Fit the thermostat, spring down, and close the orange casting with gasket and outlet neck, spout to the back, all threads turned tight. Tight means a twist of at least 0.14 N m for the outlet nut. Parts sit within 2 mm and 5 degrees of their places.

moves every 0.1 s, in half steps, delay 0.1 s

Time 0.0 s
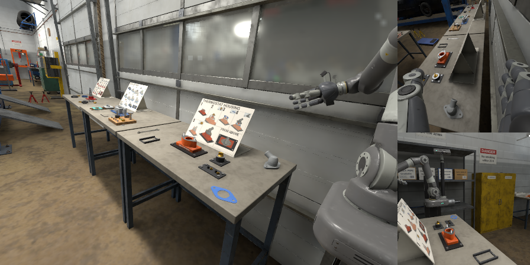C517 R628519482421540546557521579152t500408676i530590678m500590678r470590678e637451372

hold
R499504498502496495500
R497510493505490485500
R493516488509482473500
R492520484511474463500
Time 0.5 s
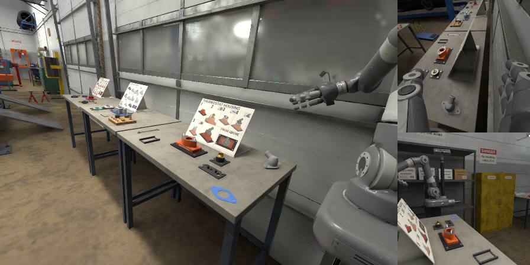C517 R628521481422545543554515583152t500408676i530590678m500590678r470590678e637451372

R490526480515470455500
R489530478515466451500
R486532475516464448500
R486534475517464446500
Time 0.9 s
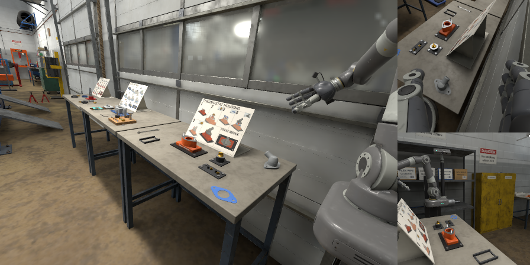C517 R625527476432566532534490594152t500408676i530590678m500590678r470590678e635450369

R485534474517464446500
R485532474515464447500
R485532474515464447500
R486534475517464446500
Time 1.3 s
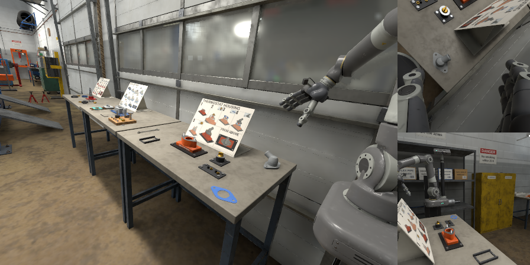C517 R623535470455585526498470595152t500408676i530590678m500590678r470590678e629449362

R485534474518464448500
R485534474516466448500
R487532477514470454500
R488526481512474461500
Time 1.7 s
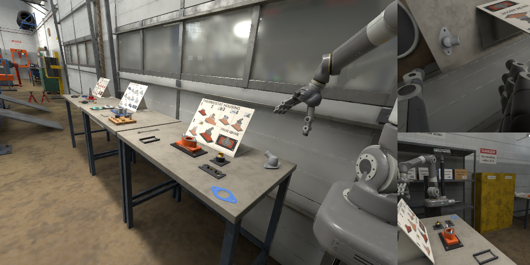C517 R620543465483594529461466586152t500408676i530590678m500590678r470590678e625448352

R492520486510480470500
R496514489507488480500
R497508493504494488500
R499504496500498496500
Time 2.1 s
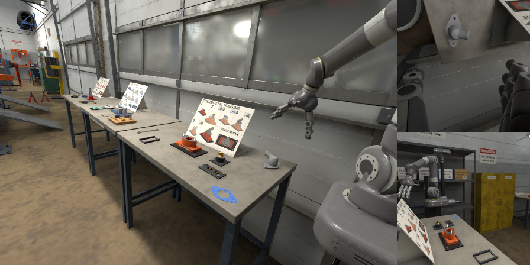C517 R619547462497594534443470577152t500408676i530590678m500590678r470590678e623448346

R500500500
hold
hold
Ri500503499r500503499
Ri500512494r500513494
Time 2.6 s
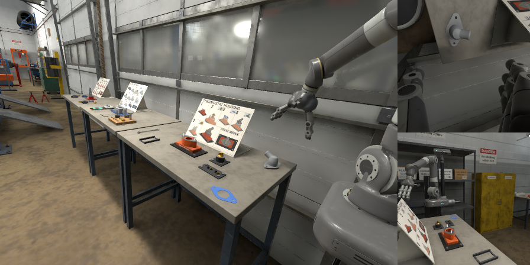C517 R619547462498594534443471577152t500408676i530590678m500590678r470590678e622448346

Ri500520490r500520490
Ri500528482r500528482
Ri500522485r500522485
Ri500515488r500515489
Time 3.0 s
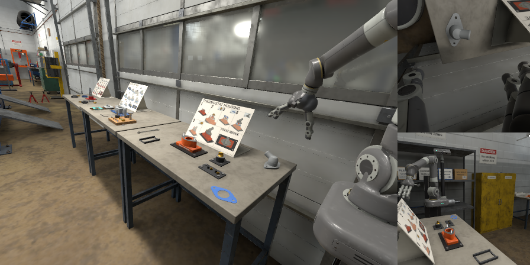C517 R619547462498594534443471577152t500407676i530613666m500590678r470613666e622448346

Ri500508494r500508494
hold
Rt500501500m500499500
R500508500t500509500m500491500
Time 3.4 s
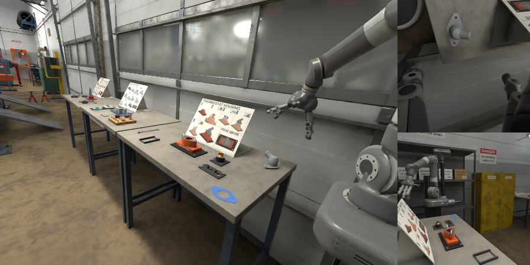C517 R619547462498594534443471577152t500407676i530625657m500590678r470624657e622448346

R500518500t500512500m500488500
R500524500t500511500m500489500
R500522500t500509499m500490499
R499514498t500508499m500489499
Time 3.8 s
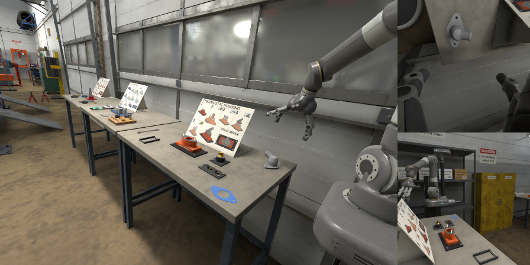C517 R619551462498594534443471577135t500419676i530625657m500577679r470625657e623448347

Rt500507500m500489500
Rt500507500m500488500
Rt500507500m500487500
Rt500507500m500488500
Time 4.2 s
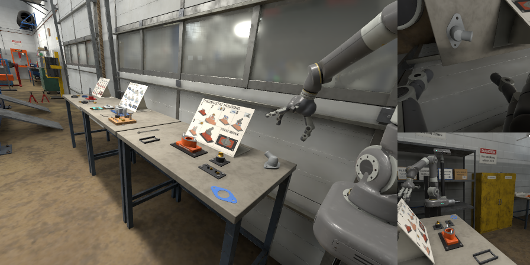C517 R619552462498594534443471577113t500427676i530625657m500564678r470625657e623448348

Rt500508500m500488500
Rt500508499m500488498
Rt500509500m500488494
Rt500510500m500488489 B500500502
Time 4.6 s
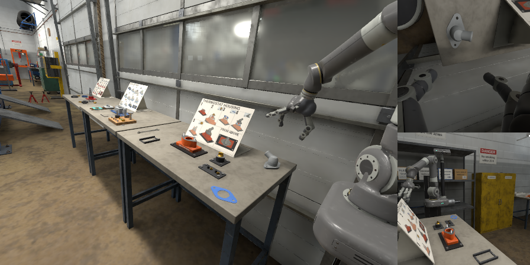C517 R619552462498594534443471577089t500436676i530625657m500549677r470625657e623448348

Rt500510500m500487484 B500500507
Rt500510500m500489488 B500500514
Rt500510499m500490493 B500500520
Rt500511493m500490498 B500500527
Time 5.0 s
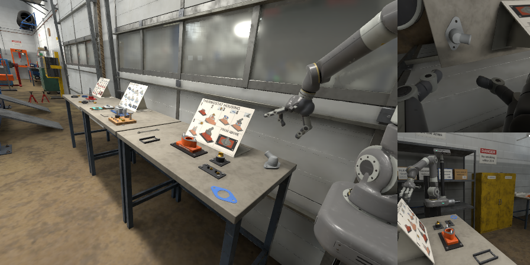C517 R616552462497594534441471575063t500446676i530625657m500533661r470625657e623448348

Rt500512488m500487499 B500500534
Rt500512484m500493500 B500500540
Rt500512487m500495500 B500500545
R498500501t500510492m500497500 B500500551
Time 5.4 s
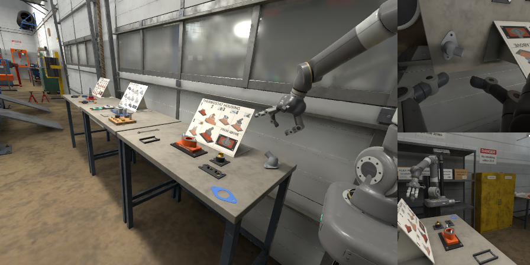C517 R602552459494594534433471568036t500462663i530625657m500521660r470625657e622448346

Rt500507497 B500500556
Rt500506500 B500500561
Rt500505501 B500500565
Rt500507501 B500500569
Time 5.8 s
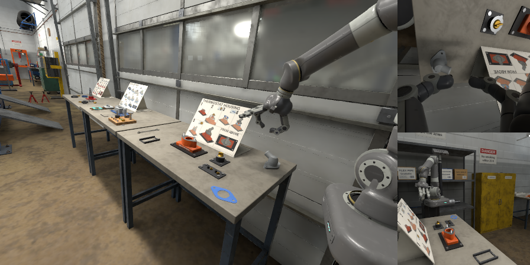C517 R581552451488594532422471555025t500470658i530625657m500519660r470625657e620448344

R499500498 B500500573
Rt500505500 B500500577
Rt500500499m500499500 B500500579
Rt500502498i500498501m500494497r500498502 B500500581
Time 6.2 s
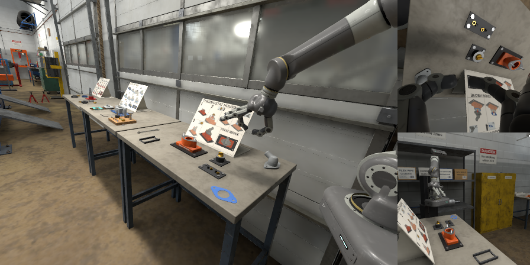C517 R557552436481594528411471536019t500476658i530625657m500519660r470625657e619448341

Rt500503500i500500499m500499500r500499500 B500500582
R500500500500498500500t500503499i500499500m500496498r500499501 B500500583
Rt500502501i500502499m500503502r500501499 B500500584
Rm500503501r500504496 B500500584
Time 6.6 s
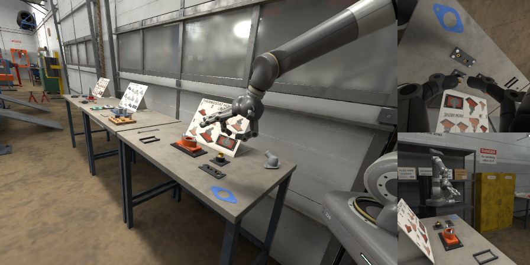C517 R535553413474594522405471512013t500479657i530623657m500515659r470622660e619448336

Rr500503497 B500500583
B500500582
Rr500503497 B500500580
B500500578
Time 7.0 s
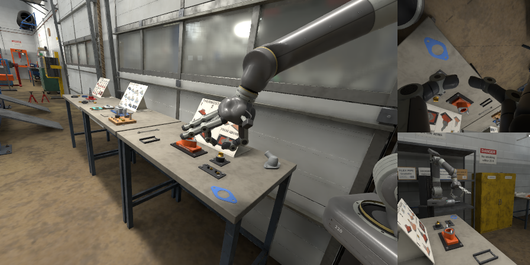C517 R519553385470594515405471488016t500479658i530625657m500519660r470622659e619448332

B500500576
B500500572
B500500568
B500500564
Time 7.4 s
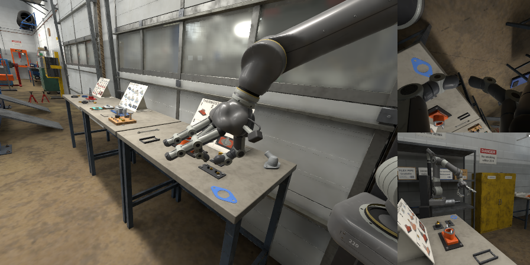C517 R511553358467594508410471467016t500479658i530625657m500519660r470622659e621448329

B500500560
B500500554
R501500502 B500500549
B500500543
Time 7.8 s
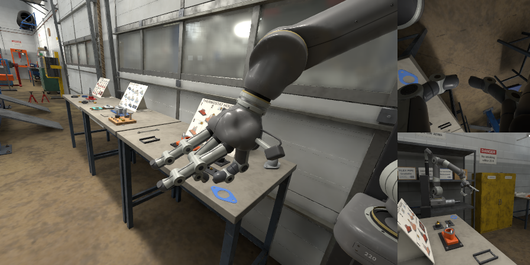C517 R509552335466594502418471451016t500479658i530625657m500519660r470622659e623448326

B500500538
R498500501500502500500 B500500531
B500500525
B500500518
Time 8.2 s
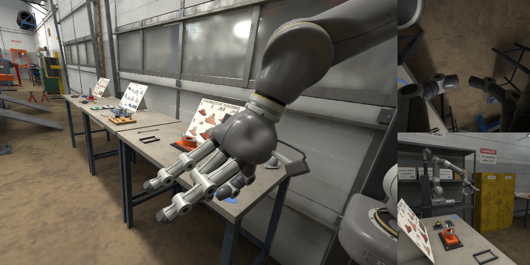C517 R510553322466594499423471443016t500479658i530625657m500519660r470622659e624448325

R501498502 B500500511
B500500505
B506500501
B516500500
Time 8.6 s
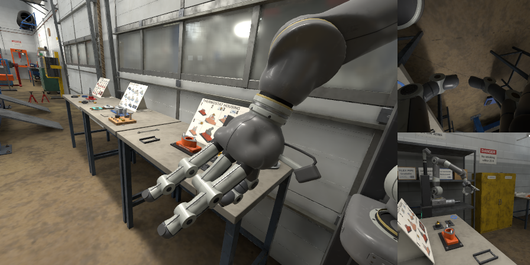C517 R511552318466594498425471441016t500479658i530625657m500519660r470622659e625448325

B529500499
B540500499
B550500500
B556500500
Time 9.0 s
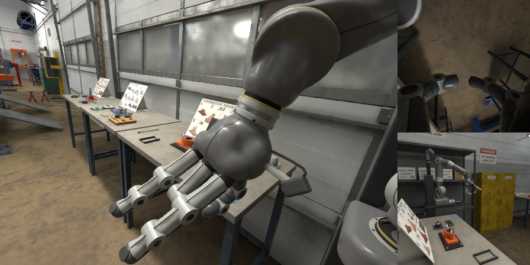C517 R501552309466594497425471441016t500479658i530625657m500519660r470622659e616448316

B561500500
B563500500
B563500500
B560500500
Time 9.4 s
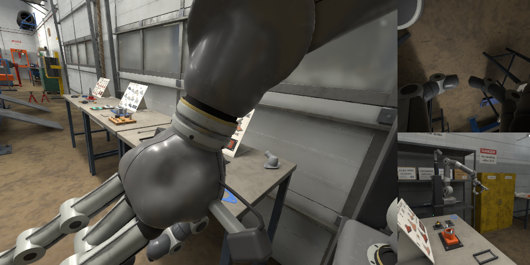C517 R481552289466594498425471441016t500479658i530625657m500519660r470622659e598448298

R501500502 B555500501
B546500501
B536500500
B524500500
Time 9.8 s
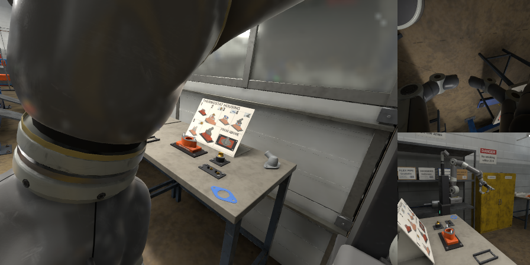C517 R465553273466594498425471441016t500479658i530625657m500519660r470622659e581448281

B512500500
B504500499
B503500495
B505500490
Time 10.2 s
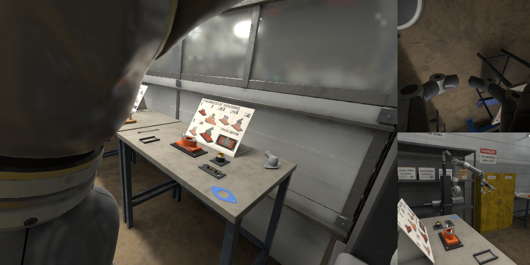C517 R462552270466594498424471441016t500479658i530625657m500519660r470622659e576448276

B508500486
B511500482
B515500478
B517500473
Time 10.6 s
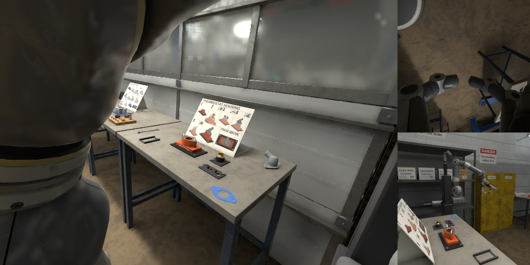C517 R459552273466594499422471445016t500479658i530625657m500519660r470622659e573448274

B520499469
R501500502 B522499465
B525499463
B528499459
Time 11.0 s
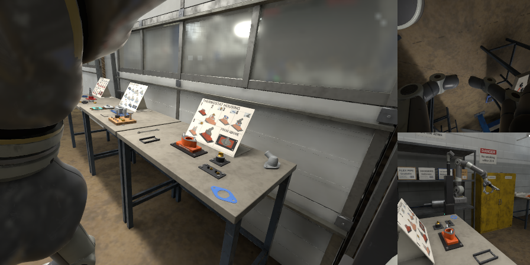C517 R451552280466594503417471453016t500479658i530625657m500519660r470622659e566448270

B531499454
B532498450
B534498446
R501500502 B537498444
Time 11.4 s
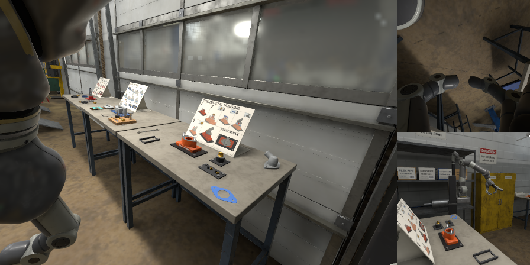C517 R441552291467594508411471465016t500479658i530625657m500519660r470622659e553448264

B540498441
B541498438
B543497435
B545497431
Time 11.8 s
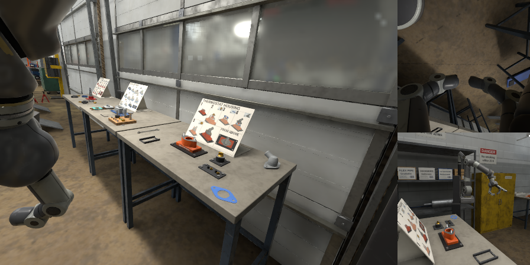C517 R430552307469594514406471482016t500479658i530625657m500519660r470622659e536448260

B546497430
B548497428
R501500502 B549496425
B551496422
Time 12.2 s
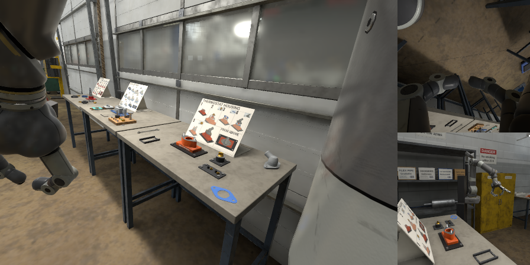C517 R422552328472594520404471504016t500479658i530625657m500519660r470622659e515448259

B552496422
B553496421
B554495418
R501500502 B554495417
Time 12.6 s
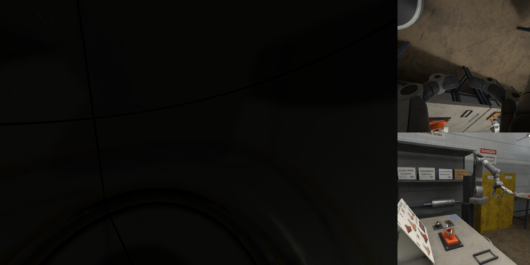C517 R418552353478594526408471527016t500479658i530625657m500519660r470622659e492448263

B555495418
B556495417
B556495416
B556495416
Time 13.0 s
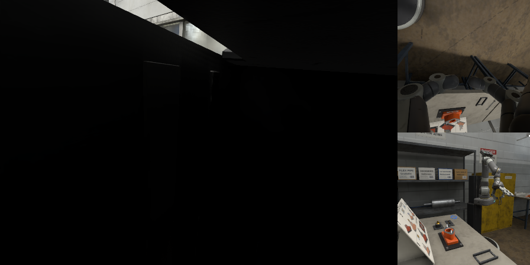C517 R421552380486594531418471550016t500479658i530625657m500519660r470622659e469448273

B556495415
B556495415
B556495416
B555495417
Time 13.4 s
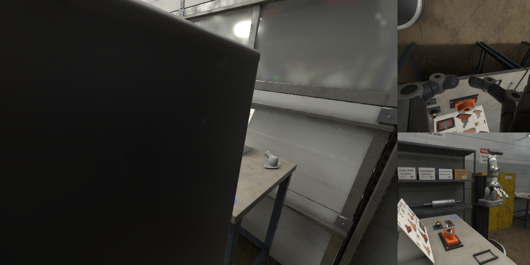C517 R431552405495594534434471570016t500479658i530625657m500519660r470622659e449448290

B555495417
B554495419
B553495420
B552495423
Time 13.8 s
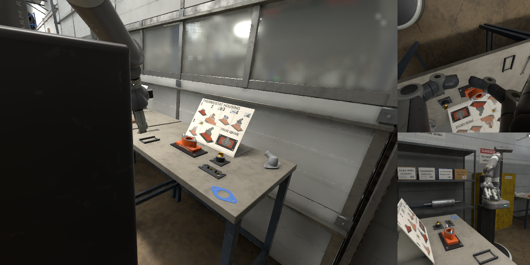C517 R447552427503594534455471584016t500479658i530625657m500519660r470622659e435448311

B551495425
B550496427
B549496430
B547496432
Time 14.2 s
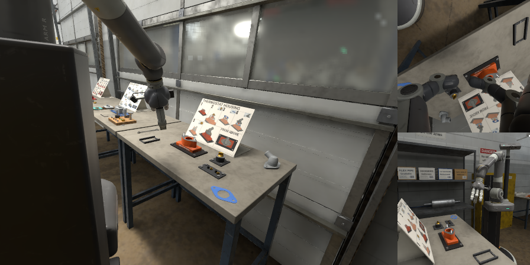C517 R467552442511594532476471593016t500479658i530625657m500519660r470622659e427448333

B545496435
B544497438
B543497441
B540497443
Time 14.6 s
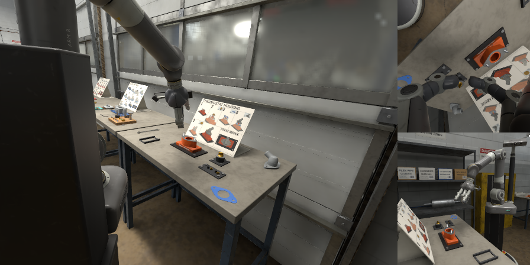C517 R487552451518594529497471596016t500479658i530625657m500519660r470622659e424448354

R500500500 B538498447
B536498451
B533498453
B531498457
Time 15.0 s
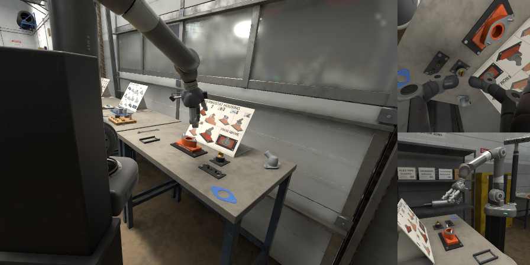C517 R505553456523594525515471595016t500479658i530625657m500519660r470622659e426448372

B529499462
B527499465
B524499468
B522499472
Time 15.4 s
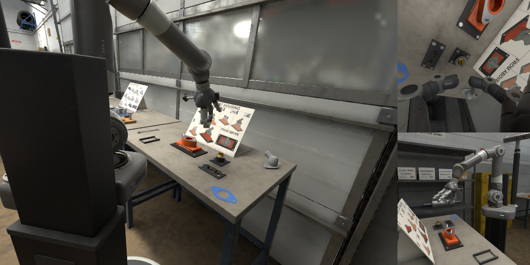C517 R519553457526594522527471592016t500479658i530625657m500519660r470622659e429448385

B519500475
R498500501 B516500478
B514500480
R500498500 B511500483
